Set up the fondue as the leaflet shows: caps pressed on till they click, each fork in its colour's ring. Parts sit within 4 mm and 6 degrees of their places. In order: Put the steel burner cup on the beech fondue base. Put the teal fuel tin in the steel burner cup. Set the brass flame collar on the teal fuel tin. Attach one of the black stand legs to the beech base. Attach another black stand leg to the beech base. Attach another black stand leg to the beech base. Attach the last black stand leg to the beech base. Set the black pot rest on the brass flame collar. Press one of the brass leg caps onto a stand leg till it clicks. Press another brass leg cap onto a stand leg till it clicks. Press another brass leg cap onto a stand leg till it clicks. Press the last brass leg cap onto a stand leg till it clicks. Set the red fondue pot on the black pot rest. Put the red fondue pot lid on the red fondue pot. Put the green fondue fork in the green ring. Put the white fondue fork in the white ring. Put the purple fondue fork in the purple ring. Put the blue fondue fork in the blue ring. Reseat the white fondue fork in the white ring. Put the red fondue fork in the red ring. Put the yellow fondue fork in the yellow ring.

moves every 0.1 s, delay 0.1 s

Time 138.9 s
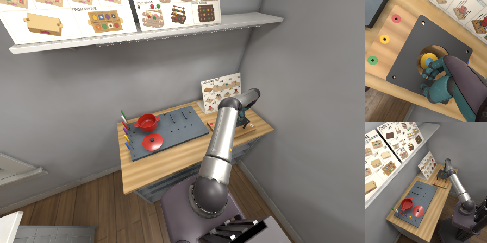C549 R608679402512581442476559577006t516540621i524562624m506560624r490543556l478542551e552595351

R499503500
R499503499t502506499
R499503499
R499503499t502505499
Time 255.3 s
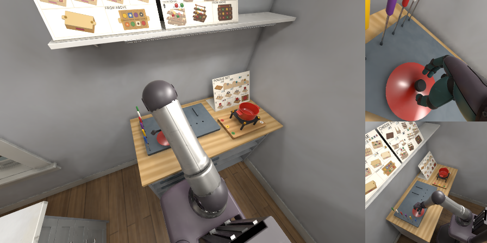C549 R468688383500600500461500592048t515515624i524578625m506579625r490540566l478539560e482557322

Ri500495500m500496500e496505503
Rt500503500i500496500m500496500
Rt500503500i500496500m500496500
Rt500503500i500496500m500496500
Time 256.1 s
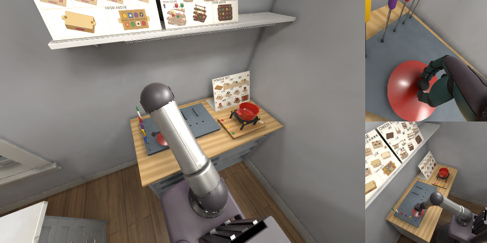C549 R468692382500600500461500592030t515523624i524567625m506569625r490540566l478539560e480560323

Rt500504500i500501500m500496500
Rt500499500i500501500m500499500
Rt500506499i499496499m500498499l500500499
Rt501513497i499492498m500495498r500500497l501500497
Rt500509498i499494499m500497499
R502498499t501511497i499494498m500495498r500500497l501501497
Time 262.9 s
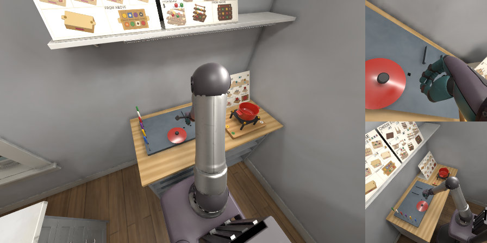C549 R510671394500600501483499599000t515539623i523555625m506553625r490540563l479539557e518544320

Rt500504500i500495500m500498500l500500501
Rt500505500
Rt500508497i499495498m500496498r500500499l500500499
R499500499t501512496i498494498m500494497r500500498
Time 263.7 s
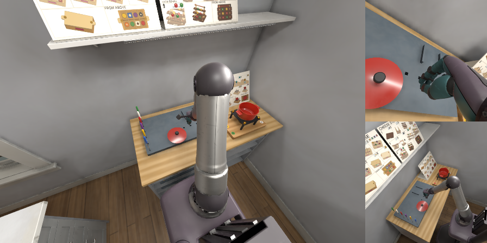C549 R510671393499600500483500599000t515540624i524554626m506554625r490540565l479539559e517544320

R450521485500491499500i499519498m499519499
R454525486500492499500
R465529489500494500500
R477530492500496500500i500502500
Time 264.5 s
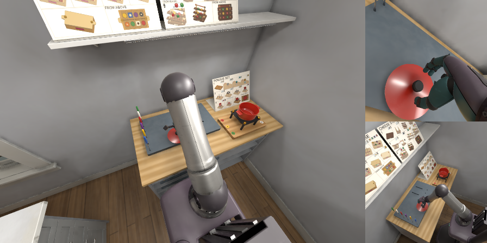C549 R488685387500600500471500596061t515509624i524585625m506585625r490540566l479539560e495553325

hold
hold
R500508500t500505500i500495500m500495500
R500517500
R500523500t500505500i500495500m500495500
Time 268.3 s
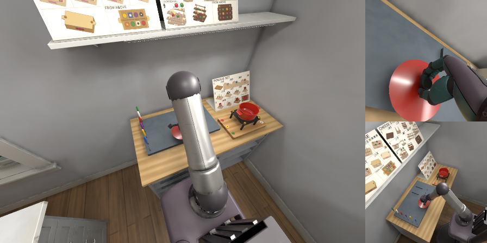C549 R499684390500600500477500597018t515529624i524562625m505563625r490542556l478541551e501552327

R559476515500511500500
R559476515500511500500
R559477514501511500500
R559476515501511500500
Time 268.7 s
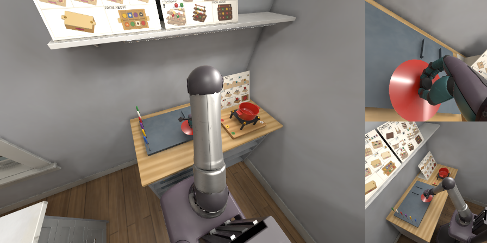C549 R517677395499600500489500599018t515529624i524562625m505563625r490542556l478541551e517548326

R558477514500511500500
R558477514500511500500
R559476514500511500500
R559476515501511500500
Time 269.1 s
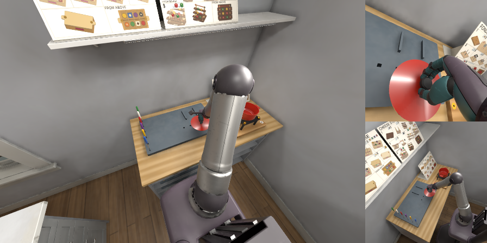C549 R535670400499600500501500600018t515529624i524562625m505563625r490542556l478541551e535546322

R559475515501511500500
R559475514501511500500
R558476514501511501500
R558477514501511501500e540513484
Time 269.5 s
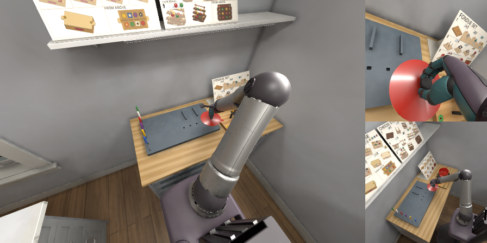C549 R553663405500600500513500599018t515529624i524562625m505563625r490542556l478541551e555548315

R558478514500511501500e535514487
R558478514500511500500e530514490
R558478513500511500500e525514493
R558479513501512500500e522514496
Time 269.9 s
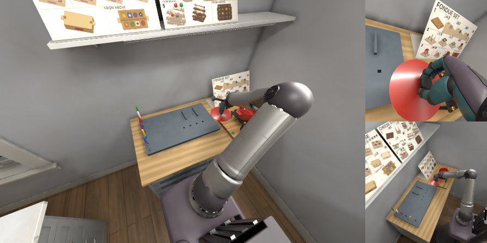C549 R572656410499600500525500597018t515529624i524562625m505563625r490542556l478541551e566552311

R558480513501512500500
R558481514501512500500
R559482514500511500500
R559483514500511500500
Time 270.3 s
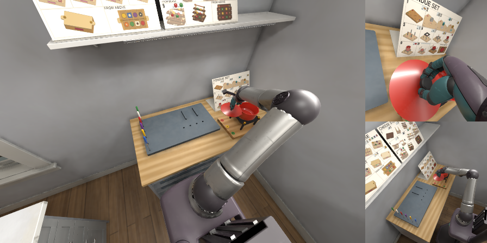C549 R591650415498600501538500593018t515529624i524562625m505563625r490542556l478541551e573557310

R559485514500511500500
R560488514501512500500e515526514
R559494514501511499500t501523492r500501500e516530517
R556502513501511499500
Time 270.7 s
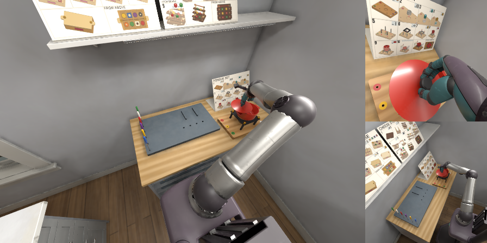C549 R610646420498600501549500587018t515529624i524562625m505563625r490542556l478541551e578564313

R544513510500509499500
R531520507
R517518503
hold
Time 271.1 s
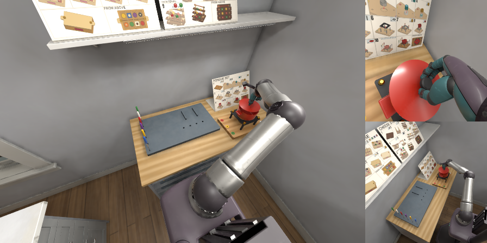C549 R625649424498600501557500582018t514529624i524562625m505563625r490543556l478541551e582574319

R502502499501501500500
hold
hold
hold
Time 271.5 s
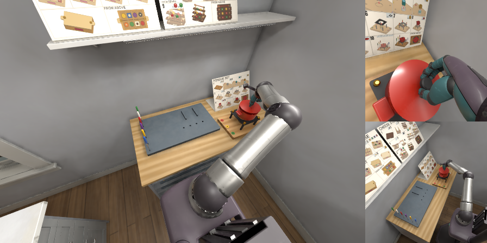C549 R627652425498600502558500581018t514529624i524562625m505563625r490543556l478541551e583576320

hold
hold
R498498498
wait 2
R499497498
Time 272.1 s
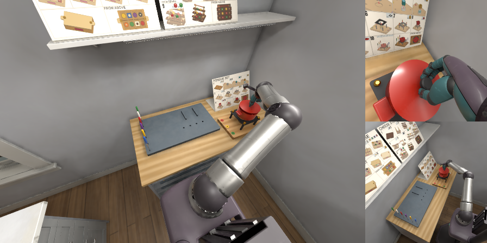C549 R627652425498600502559500581018t514529624i524562625m505563625r490543556l478541551e583576320

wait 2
R499499498
R500502498499500499500
R500504499
R500505499
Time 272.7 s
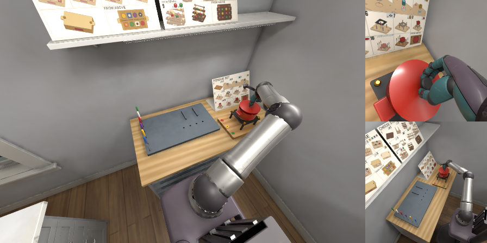C549 R627652424498600501559500581018t514529624i524562625m505563625r490543556l478541551e583576320

R500505499
R500505498
R500505498
R500505498
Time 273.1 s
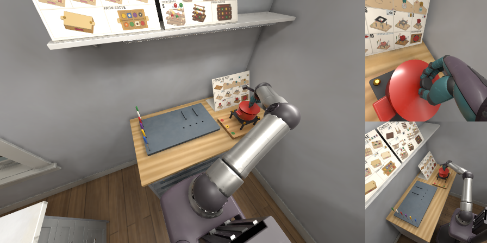C549 R627654424499600501559500581018t514529624i524562625m505563625r490543556l478541551e583577321

R499504499
R499503499
R499503499
R500502498
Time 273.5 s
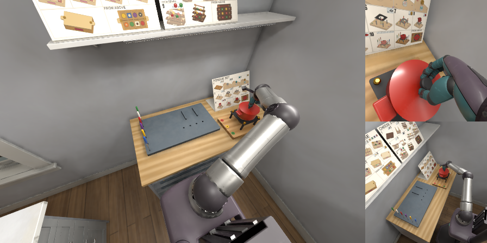C549 R627656424499600501559500581018t514529624i524562625m505563625r490543556l478541551e583578321

hold
hold
R500498499
hold
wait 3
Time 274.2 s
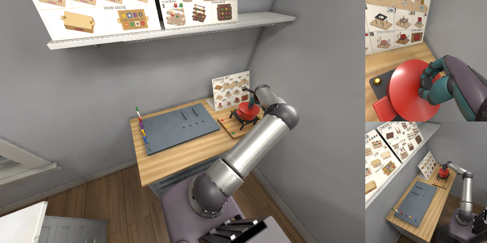C549 R627657425499600501559500581018t514529624i524562625m505563625r490543556l478541551e583578321

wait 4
R499500498t501513496i499493498m500494497
R499501498t500501500i500499500m500499500
R499502498t500498500i500502500m500502500
Rt500496500i500504500m500504500
Rt500491500i500510500m500510500r500499502l500499501
Rt501486500i500516500m501515500r500497503l500499503
Rt501489500i500518500m501516500r500498506l501498506
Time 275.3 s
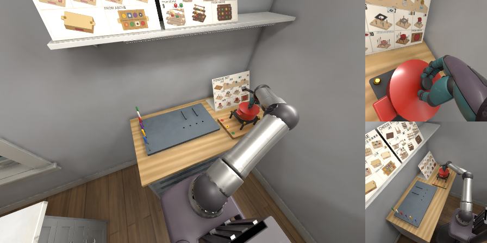C549 R627657425499600501559500581031t514523624i524567625m505569624r490542557l478541551e583578322

Rt501496500i499511500m501513500r500499504
Ri500501500r500500503l501500502
Ri500496501m501504501r500500502l500500502
Rt500506500i500498501m500500501r500500504l500500503
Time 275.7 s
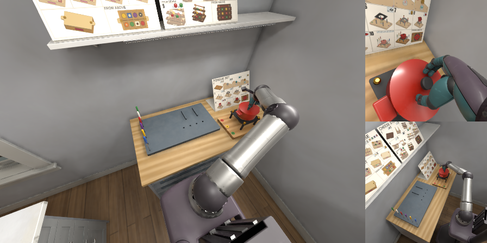C549 R627658425499600501559500581052t515515624i524580625m506584624r490540562l479540556e583578322

Rt501514498i499495500m500493500r500500501l500500501
R499495498t501522496i499492499m499488498r500501498l501501498
R499484498t501521495i499490498m499488498r500500497
R496473499t500508498i500493499r500500497
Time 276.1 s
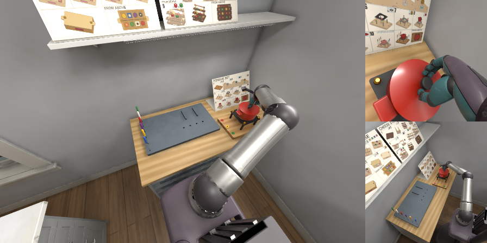C549 R627657424499600500559500581030t516530622i523574625m506576624r490541563l479540557e583578321

R488467499501498500500t499483503i501505501m500504502r500500502l500500502
R475469499501496500500t499479503i501506501m501506502r500500502l500500502
R457476498500493500500t499483503m501505502
R443481498500491500500t500495500i500502500r500500502l500500502
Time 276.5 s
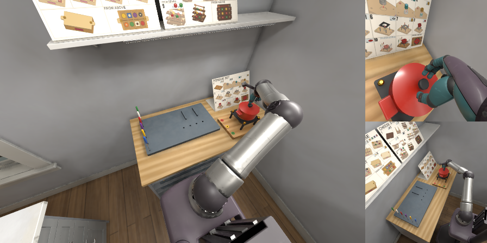C549 R623648424499600501557500582045t515517625i524576625m506577625r490541563l479540558e581573320

R433486498500489500500t500501500r500500502e482471490
R429489498500489500500l500499501e481473491
R427492498501488500500t500501500e481476493
R427493498501488500500l500499500e479477495
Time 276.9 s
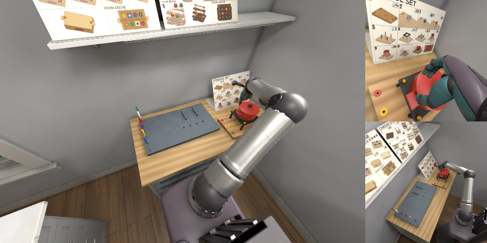C549 R603644424499600501547499588047t515516625i524577625m507578626r490541565l478540559e575564316

R426495498501488500500e478479497
R427496498500488500500e478482499
R426497498500488500500e478484500
R427497498500488500500
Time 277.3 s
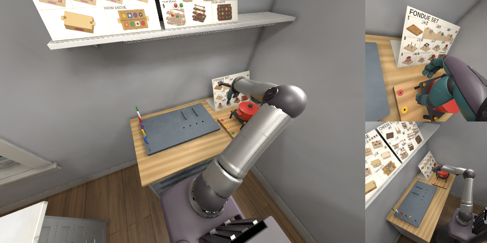C549 R579642424500600502535498594047t515516625i524577625m507578626r490541565l478539559e568557315

R426497497500488500500
R426498497501488500500
R427498498501488500500
R427499498501488500500e479493506
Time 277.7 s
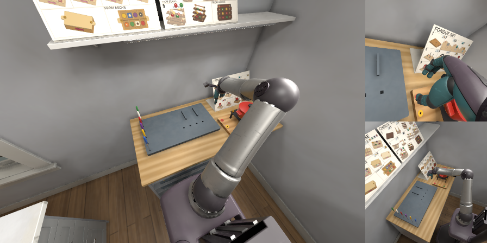C549 R556642424500600502522498597047t515516625i524577625m507578626r490541565l478539559e561552316

R427499498500488500500
R427499498500488501500
R427499498500488500500
R427499498501488500500
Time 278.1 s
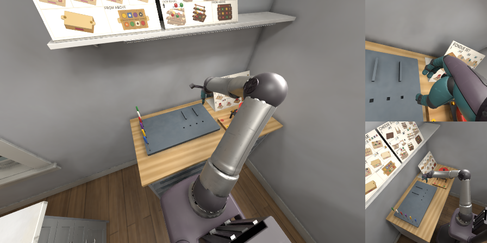C549 R533642424499600503509498600047t515516625i524577625m507578626r490541565l478539559e553550318

R427500498501488500500
R427500498501488500500e478502514
R427501498500488500500
R427501498500488500500
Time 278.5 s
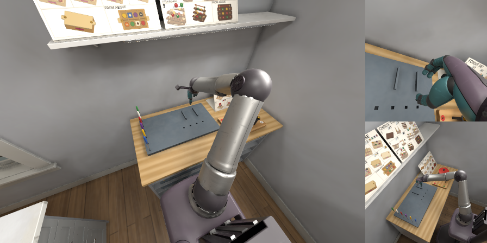C549 R510642424499600503496497600047t515516625i524577625m507578626r490541565l478539559e545549322

R427501498501488500500
R427500498501488501500
R427501498501488501500e475511520
R428501498501488500500e475514521
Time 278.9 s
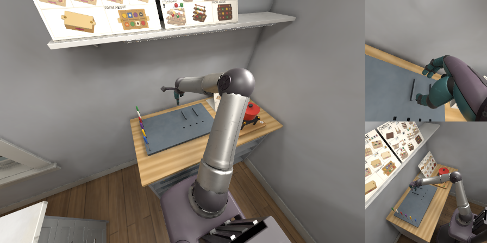C549 R489642424499600503484497599047t515516625i524577625m507578626r490541565l478539559e538551327

R428502498501488500500e473516522
R428503498501488500500e471518522
R428503498501489500500e469520522
R428504498501489500500
